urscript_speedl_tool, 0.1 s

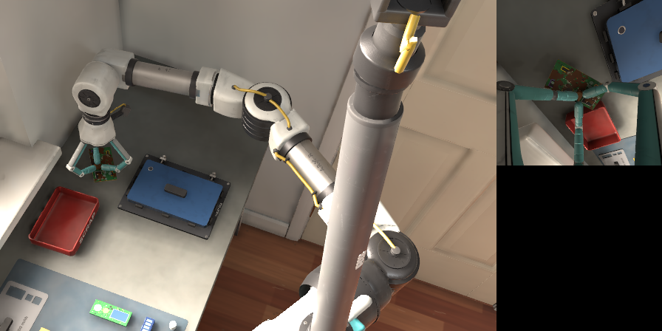R -231 1221 763, -7 99 -9, 29 -7 -96, 12, tips 0 -9 166, 13 7 168, -12 6 167. Camera 2037, 10 83 55, 99 -11 0

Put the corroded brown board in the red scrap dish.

speedl(in_tool([-0.047, 0.034, 0.002, 0.24, 0.12, -1.57]), a=5)
rq_move(255)
set_thumb([0.000, 0.000, 0.000])
set_index([0.000, 0.000, 0.000])
set_middle([0.000, 0.000, 0.000])
